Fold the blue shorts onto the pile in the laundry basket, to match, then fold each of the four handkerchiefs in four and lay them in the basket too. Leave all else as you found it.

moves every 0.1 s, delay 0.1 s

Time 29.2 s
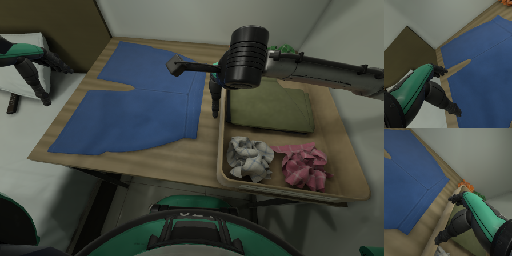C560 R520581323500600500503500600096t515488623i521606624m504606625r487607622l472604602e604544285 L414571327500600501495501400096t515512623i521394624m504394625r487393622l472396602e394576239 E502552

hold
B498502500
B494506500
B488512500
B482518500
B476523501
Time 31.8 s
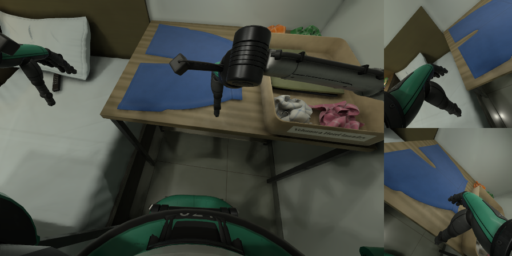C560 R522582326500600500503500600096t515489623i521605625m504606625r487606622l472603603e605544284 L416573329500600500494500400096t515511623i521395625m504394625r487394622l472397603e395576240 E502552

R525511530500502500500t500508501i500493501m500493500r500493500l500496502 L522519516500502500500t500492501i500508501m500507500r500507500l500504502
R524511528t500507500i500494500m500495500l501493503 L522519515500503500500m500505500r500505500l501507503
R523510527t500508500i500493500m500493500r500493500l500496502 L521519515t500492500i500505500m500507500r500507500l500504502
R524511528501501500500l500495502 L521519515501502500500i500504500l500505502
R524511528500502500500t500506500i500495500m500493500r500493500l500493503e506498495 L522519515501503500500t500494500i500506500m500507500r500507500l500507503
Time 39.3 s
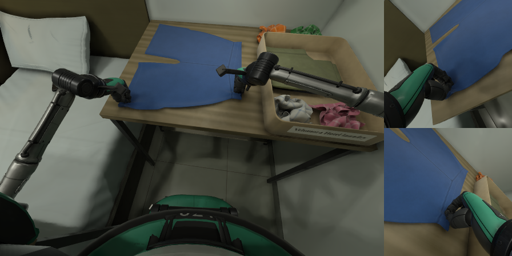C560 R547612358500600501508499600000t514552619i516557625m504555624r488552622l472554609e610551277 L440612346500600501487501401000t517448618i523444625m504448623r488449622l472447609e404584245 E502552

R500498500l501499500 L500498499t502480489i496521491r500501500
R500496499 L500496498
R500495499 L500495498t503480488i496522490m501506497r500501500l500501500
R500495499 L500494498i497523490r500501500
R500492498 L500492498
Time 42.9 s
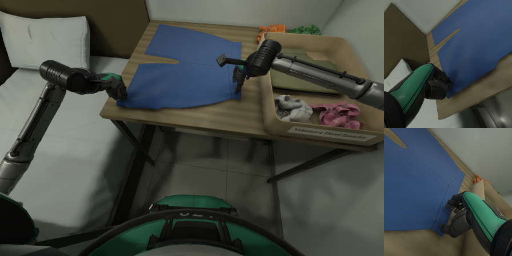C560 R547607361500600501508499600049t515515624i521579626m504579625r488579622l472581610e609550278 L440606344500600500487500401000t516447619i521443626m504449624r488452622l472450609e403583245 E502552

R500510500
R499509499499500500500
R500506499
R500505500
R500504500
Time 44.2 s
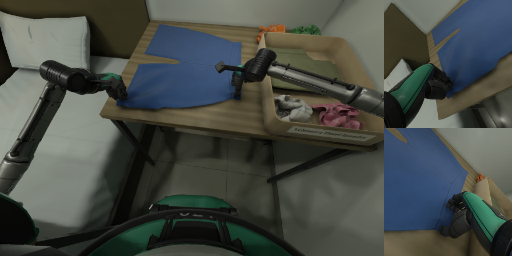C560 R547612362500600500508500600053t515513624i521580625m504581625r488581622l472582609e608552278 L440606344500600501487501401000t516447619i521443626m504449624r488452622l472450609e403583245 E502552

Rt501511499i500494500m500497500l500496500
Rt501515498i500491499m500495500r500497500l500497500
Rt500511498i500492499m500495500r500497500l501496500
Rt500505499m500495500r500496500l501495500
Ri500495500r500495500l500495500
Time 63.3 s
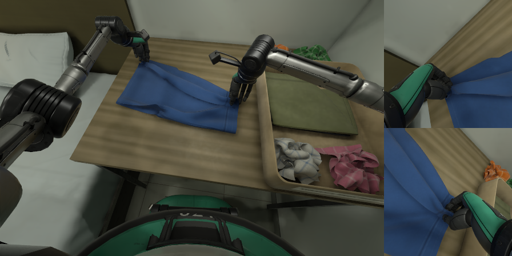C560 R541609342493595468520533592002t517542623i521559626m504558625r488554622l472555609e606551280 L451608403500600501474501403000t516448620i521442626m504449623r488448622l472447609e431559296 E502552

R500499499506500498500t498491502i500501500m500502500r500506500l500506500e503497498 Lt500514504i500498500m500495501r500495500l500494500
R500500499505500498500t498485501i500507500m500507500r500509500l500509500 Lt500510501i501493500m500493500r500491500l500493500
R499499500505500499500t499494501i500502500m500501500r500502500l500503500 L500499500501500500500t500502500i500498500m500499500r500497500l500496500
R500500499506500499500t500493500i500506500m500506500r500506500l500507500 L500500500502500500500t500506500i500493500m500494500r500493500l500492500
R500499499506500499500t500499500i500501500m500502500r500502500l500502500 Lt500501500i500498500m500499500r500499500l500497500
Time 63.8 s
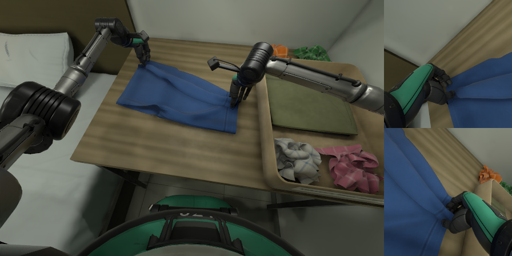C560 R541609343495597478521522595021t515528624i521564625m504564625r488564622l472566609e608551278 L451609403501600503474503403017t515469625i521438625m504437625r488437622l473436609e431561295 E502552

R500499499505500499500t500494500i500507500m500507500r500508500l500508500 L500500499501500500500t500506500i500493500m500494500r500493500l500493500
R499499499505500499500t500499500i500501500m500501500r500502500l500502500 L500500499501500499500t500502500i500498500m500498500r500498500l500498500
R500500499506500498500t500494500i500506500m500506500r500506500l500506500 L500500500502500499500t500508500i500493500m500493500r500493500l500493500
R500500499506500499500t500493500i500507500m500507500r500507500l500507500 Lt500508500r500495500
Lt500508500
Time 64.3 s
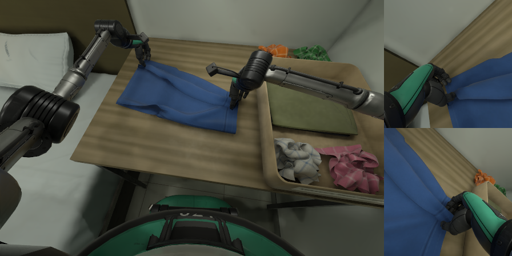C560 R541609343498599489521512597030t515524625i521569626m504569625r488570622l472572609e610552277 L451609403502600506475506404027t515474624i521431625m504431625r488431622l472429609e429562294 E502552

Lt500506500m500498500
hold
hold
hold
Lt500499500
R498494498500500499500t501502500i500498500m500498500r500498500l500498500 L501495496t499500500i500499500m500499500r500499500l500499500
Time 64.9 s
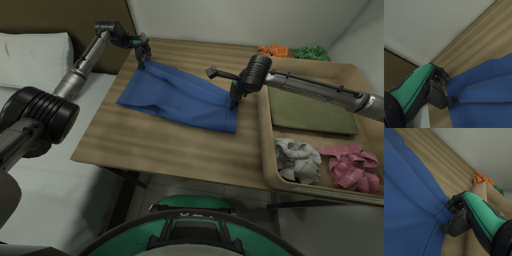C560 R541609343498600491521509597044t514518625i521576626m504576625r488577622l472579609e610552276 L451609403502600507475507404040t515482624i521427625m504427625r488427622l472425609e429562294 E502552

R495484496 L502486489
R488482497503502499500 L505485484502501500500t500499500l500499500
R480490502507506497500 L510492482504505499500
R474499505510509496500e475506520 L514499482505508497500
R473501507511510496500 L515500483505509497500e484512484
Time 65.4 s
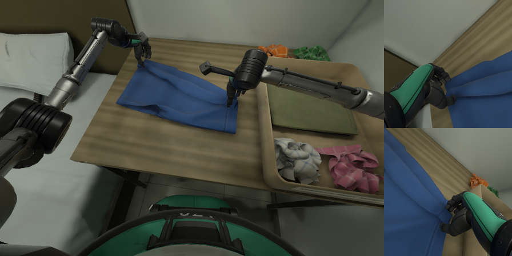C560 R536604342500600496525504597040t515520625i521574626m504574625r488575622l472577609e607552280 L453604398502600510472510405040t515482624i521426625m504426625r488426622l472424609e423566289 E502552

R473501508511510495500 L514500483506509497500
R473501507511510495500 L514499483506509497500
R473501507511510496500 L515500483506509497500
R473501507511510496500 L515500483505509497500
R479504505509508496500 L511503487504507498500
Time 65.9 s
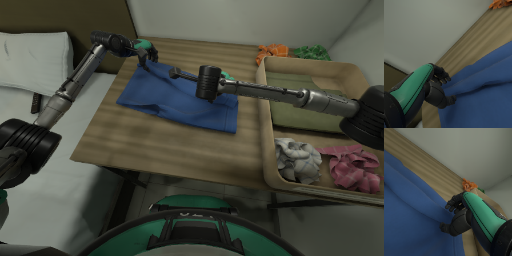C560 R522604347508598515542483589040t515520625i521574626m504574625r488575622l472577609e589556289 L462604389509598520457522412040t515481624i521426625m504426625r488426622l472424609e416572280 E502552

R489508501 L506507493
R497511499 L501511497
R500511499e499501499 L500511499
R503509503 L502509503
R507504511 L506505509
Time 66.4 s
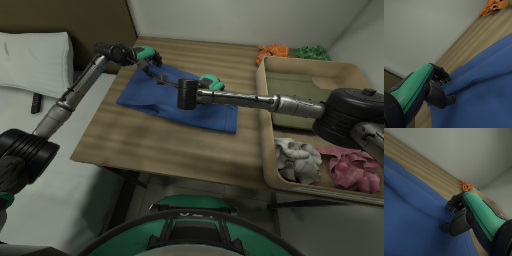C560 R516608348513597522548474584040t515520625i521574626m504574625r488575622l472577609e580559291 L464608385512597523452526416040t515481624i521426625m504426625r488426622l472424609e415575277 E502552

R511502517 L509501514
R513499520 L510499517
R513499521 L510500517
R512499520 L510500516
R511499519 L509499516
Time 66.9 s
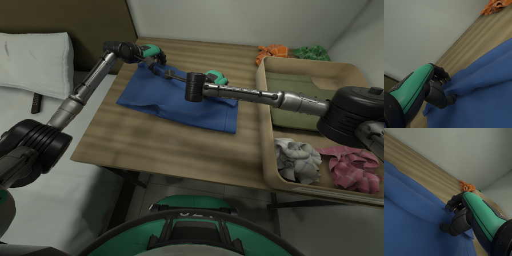C560 R522609357513597522547474584040t515520625i521574626m504574625r488575622l472577609e582558291 L469609392512597522452525416040t515481624i521426625m504426625r488426622l472424609e422573283 E502552

R511499519e502494502 L509499516
R512499520e502494502 L510499516
R512500520e501495502 L510499516
R512500520 L510500516t500499500
R512499520 L510500516
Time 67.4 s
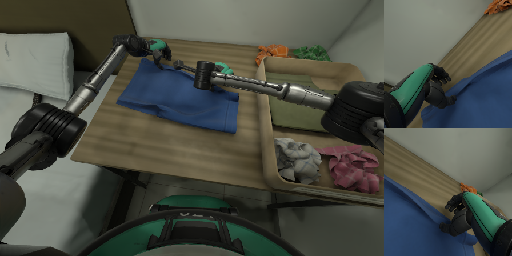C560 R528609367513597522547474584040t515520625i521574626m504574625r488575622l472577609e583556292 L474609401512597522452525416040t515481624i521426625m504426625r488426622l472424609e431569290 E502552

R512499519 L510499516
R511500519 L509499516
R509497516 L507496513
R505490509 L505491508
R503485504 L502486505
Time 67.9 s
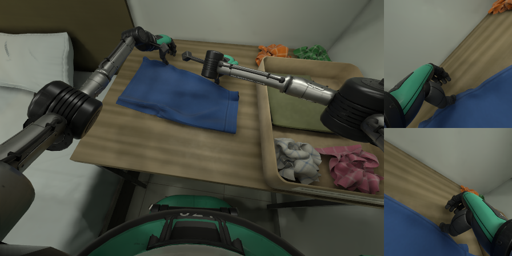C560 R533609377513597522547475584040t515520625i521574626m504574625r488575622l472577609e583554292 L478609409513597522453525416039t515481624i521426625m504426625r488426622l472424609e442561297 E502552

R502484503 L502484503
R501488502 L502487502
R501494501 L501494501500501500500
hold
R500500500
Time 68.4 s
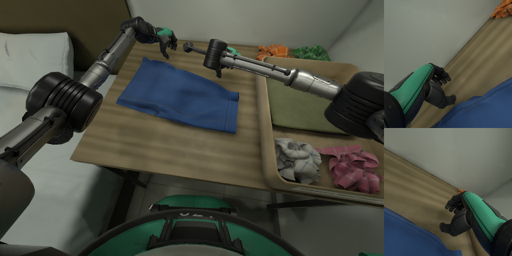C560 R534603379513597522547474584040t515520625i521574626m504574625r488575622l472577609e584552293 L479603411512597522452526416039t515480624i521426625m504426625r488426622l472424609e443558299 E502552

hold
hold
B501501500
B504509500
B508523500
B513537500
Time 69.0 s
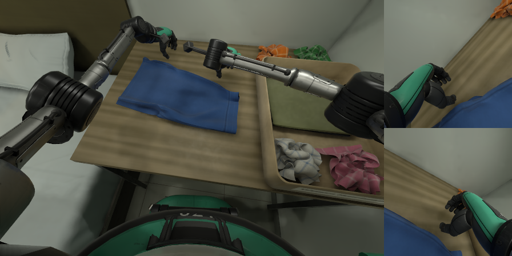C560 R534603379513597522548474584040t515520625i521574626m504574625r488575622l472577609e582552294 L479603411512597523452526416039t515480624i521426625m504426625r488426622l472424609e442558299 E502552

B515542500
B514538500
B510526500
hold
hold
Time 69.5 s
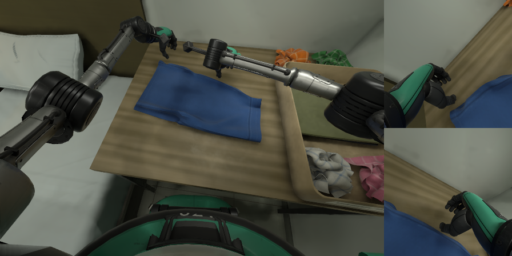C560 R535603379514597522547474584040t515520625i521574626m504574625r488575622l472577609e585552292 L480604411513597522452526416039t515480624i521426625m504426625r488426622l472424609e445558298 E502552

hold
hold
hold
hold
hold
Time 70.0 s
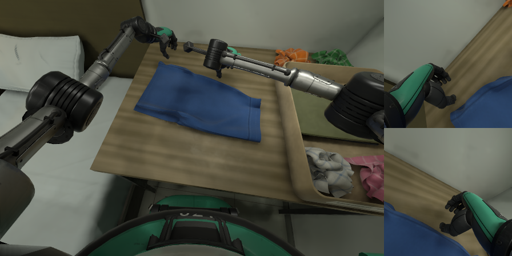C560 R535603379513597522547474584040t515520625i521574626m504574625r488575622l472577609e584552293 L480603411513597522452526416039t515480624i521426625m504426625r488426622l472424609e443558299 E502552

hold
hold
hold
R491498492498493500500t500499500m500501500 L497499497500504501500t500501500i500499500m500499500r500499500l500499500
R483495484497487499500i500501500r500501500l500501500 L495497494500509502500
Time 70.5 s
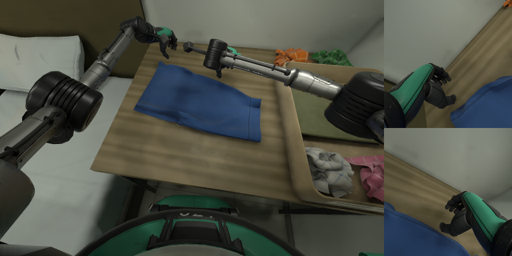C560 R534603379513597522547474584040t515520625i521574626m504574625r488575622l472577609e583552293 L479603411513597522452526416039t515480624i521426625m504426625r488426622l472424609e443558299 E502552

R480494481496484499500 L494496493501511502500i500499500r500499500l500499500
R479494481496484499500t500499500m500501500 L493496493501511502500t500501500i500498500m500499500r500499500l500498500
R479494481496484499500i500501500r500501500 L493497493500510502500t500501500i500499500r500499500
R479495481495484500500t500498500i500501500m500501500r500501500l501501500 L493496494500510502500t500502500i500498500m500499500r500498500
R480495482495484500500t500499500m500501500e507493499 L494496494500511501500i500499500m500499500
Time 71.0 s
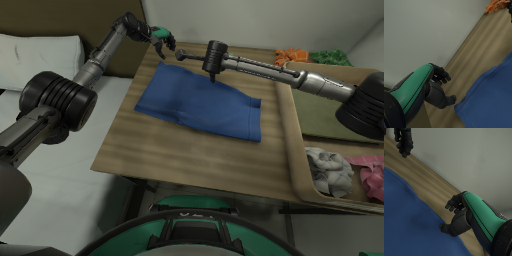C560 R524600370509598519522479595042t515518625i521575626m504576625r488576622l472578609e588551292 L476601408512597521437524426042t515481624i521424625m504425625r488424622l472422609e440557299 E502552

R480494482495483500500t500498500i500501500m500501500r500501500l500502500 L494497493500511502500m500499500l500499500
R479494481496483499500t500499500i500501500m500501500l500501500 L494497493500511502500m500499500
R479495481496484499500t500499500i500502500m500501500r500502500l500501500 L493497493500510502500t500501500i500499500m500499500r500499500l500499500
R479494482496484500500t500499500i500501500m500501500r500501500l500501500 L494496493500510502500m500499500l500499500
R480494483496484499500i500501500m500501500r500501500 L494497493500510502500t500502500i500499500m500499500r500499500l500499500
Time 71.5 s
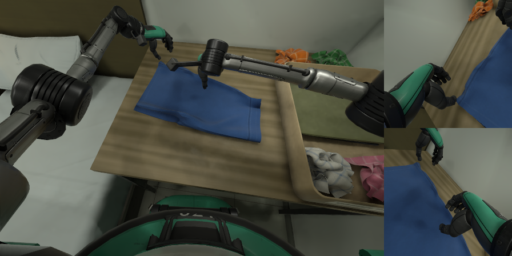C560 R513598360506599514493487599045t515517625i521577626m504577625r487577622l473579609e591549291 L473600404513597519423522440045t515483624i521423625m504423625r488423622l472421609e439554300 E502552

R479497487497483498500m500501500l500501500 L495498493501511502500i500499500m500499500r500499500
R477499491498483497500t500499500i500501500m500501500r500501500l500501500 L497499493501511502500i500499500m500499500r500499500l500499500
R477500493498483496500 L498500492501510502500
R477500493498482496500t500499500i500501500m500501500r500501500l500501500e490493507 L499499492502510502500i500499500m500499500r500499500l500499500
R477501493499482496500t500499500r500501500 L498499492502510502500
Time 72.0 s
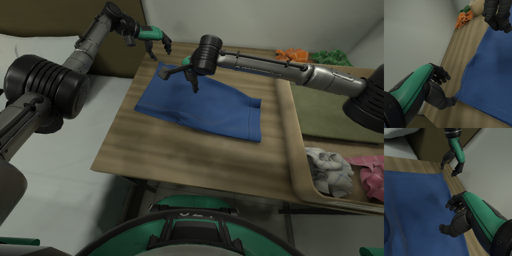C560 R502597353507599510462493592048t515516625i521578626m504578625r487579622l472581609e588548293 L471599401513597519412520456048t514485624i521422625m504422625r488421622l472419609e440551301 E502552

R477500493499482496500t500499500i500501500m500501500r500501500l500501500 L498499493501510502500t501501500i500499500m500499500r500499500l500499500
R478500493499482496500t500499500 L498499493501510502500
R478500494499482496500t500499500i500501500m500501500r500501500l500501500 L499499492501511501500t500502500i500499500m500499500r500499500l500499500
R477500493499482496500t500499500i500501500 L499500491501511502500t500501500
R477500493499482496500t500499500i500501500m500501500r500501500l500501500 L499499492502510502500t500501500i500499500m500499500r500499500l500499500
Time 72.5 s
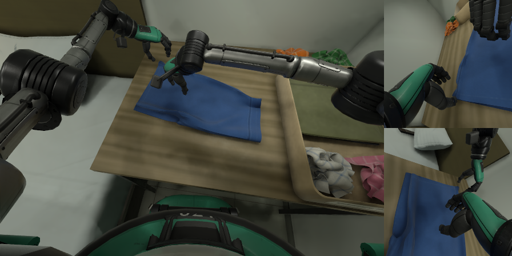C560 R490597349512599512434499575050t515515625i521579626m504579625r487580622l472582609e581545296 L470599397513597519405518474050t515486624i521421625m504421625r487420622l472418609e440548302 E502552

R477501493499482496500t500499500i500501500r500501500 L497500492501510502500i500499500r500499500
R477500493499482496500t500499500i500501500m500501500r500501500l500501500e483494505 L498500492501510502500t500501500i500499500m500499500r500499500l500499500e508483505
R478500493499482497500e482494505 L499499492501510502500i500499500e506488502
R478500493499483497500t500499500i500501500m500501500r500501500l500501500 L498500491502510502500t500501500i500499500m500499500r500499500l500499500e503494501
R477501493499483496500 L499499491502510502500t500501500e503494502
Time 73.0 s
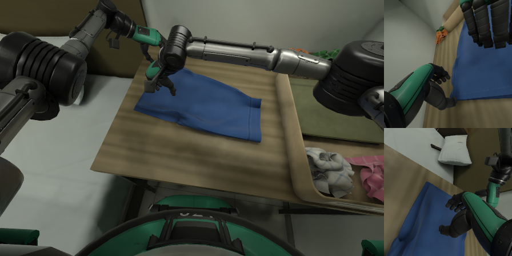C560 R478597346516598514413507549052t515513625i521580626m504581625r487581622l472583609e572542299 L469599393513597520401514493052t515487624i521420625m504419625r487419622l472417609e442543304 E502552

R477500494499483496500 L499499494501506501500e501498501
R475507496499489498500 L499505494500504501500e493513497
R472512499 L499510492500504501500e488523494
R470514500 L499512491
R472513500 L499510492
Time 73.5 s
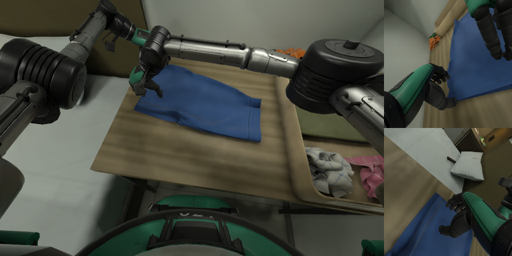C560 R465600343517597516405512528053t515513625i521581626m504581625r487582622l472584609e559543300 L469601389513597520401512505053t515487624i521419625m504419625r487418622l472416609e441546303 E502552

R482508499 L500506494
R494502500501500500500 L500502497
hold
R501500500
R500501500 L500500500
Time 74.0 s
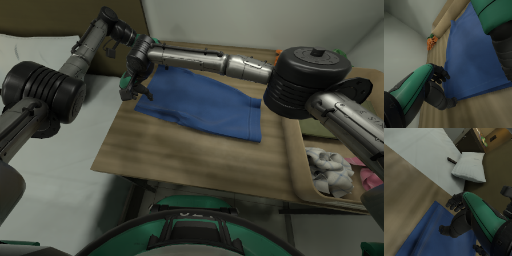C560 R457604344517597517405512528053t515513625i521581626m504581625r487582622l472584609e550545299 L468604387513597520401512506053t515487624i521419625m504419625r487418622l472416609e437553300 E502552

R498506501 L498505500
R496511502 L497510500
R496514503 L498513501
R496513503 L498513500
R498509501 L499510499
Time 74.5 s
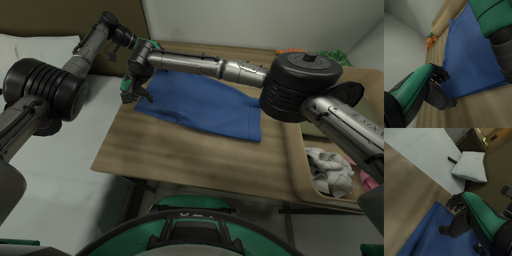C560 R456608344517597517405512528053t515513625i521581626m504581625r487582622l472584609e548547298 L468608387513597520401512506053t515487624i521419625m504419625r487418622l472416609e439551301 E502552

R499506500 L499506499e513482508
R500504499 L500504499e512484507
R500504500 L501503498e504496503
R500504500 Le499504500
R500505500
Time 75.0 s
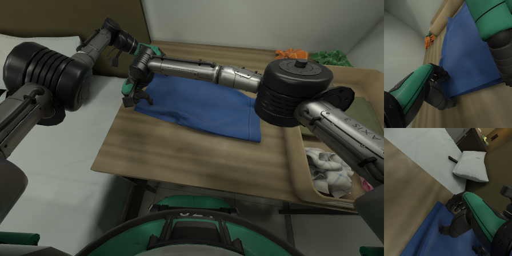C560 R455612345517597517405512528053t515513625i521581625m504581625r487582622l472584609e546549297 L467612387513597520401512506053t515488624i521419625m504419625r487418622l472416609e443546303 E502552

R501505500
Ri500502500
Lt502501500
Ri501503500
hold
R502504500500500501500 L499502500500500502500e491515496
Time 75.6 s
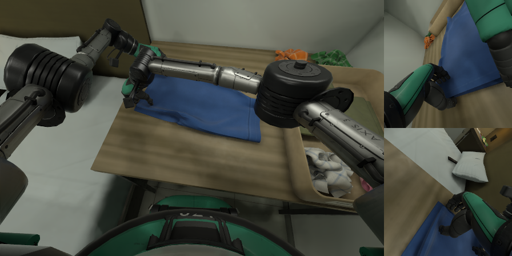C560 R455612345516597517405511528053t515513625i520580625m504581625r487582622l472584609e546549297 L467612387513597520401512506053t514487624i521419625m504419625r487418622l472416609e443547303 E502552

R502504500500500503500i501503501 L500502498500500504500e483527490
R502504500500500504500i501503501 L500502496500500505500t502501501e485525490
R501503500500500504500 L501501496500500504500e491517493
R501503500i501504501 L500501498500500503500
hold
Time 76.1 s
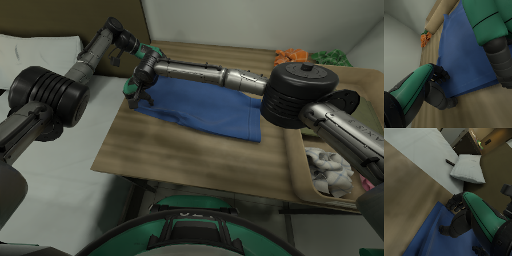C560 R455612345509598518404504528053t515513625i521580625m504581625r487582622l472584609e550551297 L467612386506598520400505506054t516488625i521419625m504419625r487418622l472416609e438556299 E502552

Rt500499500 Lt499500499
Rt500501500i500501500r500498500l500498500 Lt499498499i500501500m500501500r500501500l501501500
Rm500499500r500499500l500499500 Lt499497499i500502500r500506500l501506500
Rt500503500i500499500m500497500r500497500l500497500 Lt500491499i500506499m500504499r500507500l500507500
Rt501508499i500496499r500494500l500494500 Lt499498500i501501500m500501500r500503500l500502500
Rt501516498i500491499m500496499 Lt500491500i501505500m500503500r500502500l500502500
